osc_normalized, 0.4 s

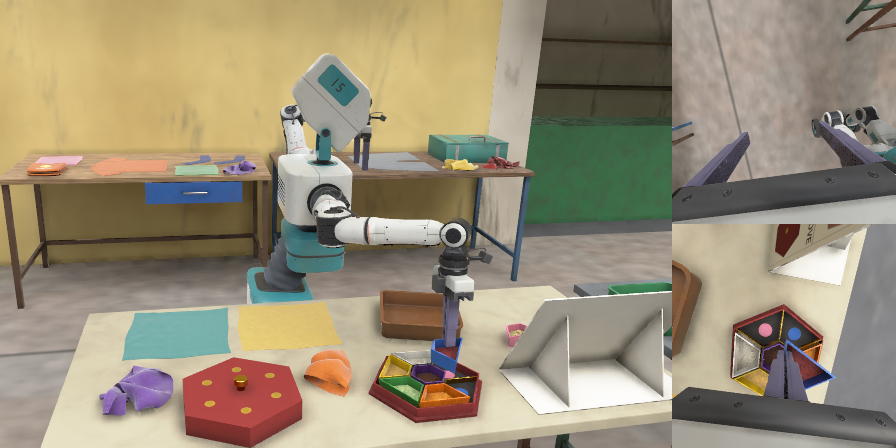R 233 -745 929, 0 -9 -100, 0 -100 9, 2. L 334 496 1084, 0 0 -100, 0 -100 0, 128. Base. Camera -321 -1929 1606, 21 93 -30, 98 -21 4

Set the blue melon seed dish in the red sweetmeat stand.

[0.000, 0.000, 0.000, 0.000, 0.000, 0.000, 1.00, 0.000, 0.000, 0.000, 0.000, 0.000, 0.000, -1.00, 0.265, 0.000, -0.002]
